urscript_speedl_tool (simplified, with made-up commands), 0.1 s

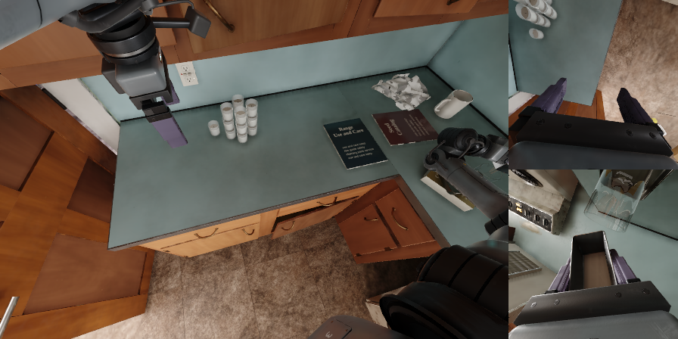R 838 527 330, 95 22 -23, 6 57 82, 59. L -147 257 250, 2 100 4, 30 3 -95, 94. Base. Camera 730, 0 87 48, 100 0 0

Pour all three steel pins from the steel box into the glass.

right: speedl(in_tool([0.000, 0.000, 0.000, 0.00, 0.00, 0.00]), a=5)
right: rq_move(122)
left: speedl(in_tool([0.000, 0.000, 0.000, 0.00, 0.00, 0.00]), a=5)
left: rq_move(0)
set_base([0.000, 0.000, 0.00])
